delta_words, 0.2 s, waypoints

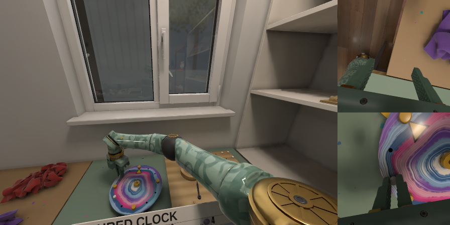R -254 511 443, 0 100 0, 87 0 -50, 12. L -566 393 -1, 0 100 -1, -17 1 99, 70. Base. Camera 574, 0 35 94, 100 0 0

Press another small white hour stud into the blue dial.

R right 1 down 6 tipaway 1 tipright 1 close 5 L right 0 tipright 1 B500500500
